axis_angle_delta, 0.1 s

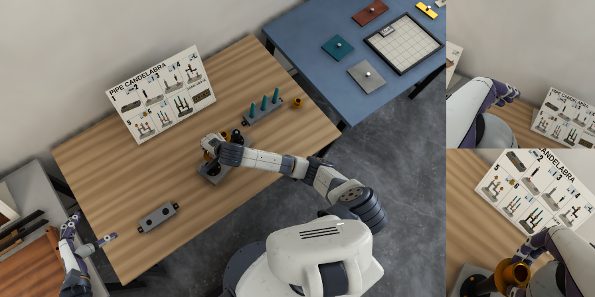R 537 -77 230, 0 0 -100, 100 2 0, 25, tips 13 26 124, 24 67 126, 6 66 125, -10 41 58, -22 40 52. L 459 343 531, 39 -76 -52, -89 -45 0, 96, tips 15 12 123, 21 -106 124, 4 -106 125, -13 -107 122, -28 -104 102. Base. Camera 147 131 1435, 29 -20 -93, -60 -80 -2

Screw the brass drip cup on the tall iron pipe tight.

right position: -0.1 0.0 0.0; rotation: -0.02 0.01 1.00 23.5; gripper: 3.3; thumb: 0.1 -0.5 0.0; index: 0.0 0.6 0.0; middle: 0.0 0.5 0.0; ring: 0.0 0.0 0.1; little: 0.1 0.0 0.0
left position: 0.0 -0.1 0.0
base: 0.0 0.0 0.0
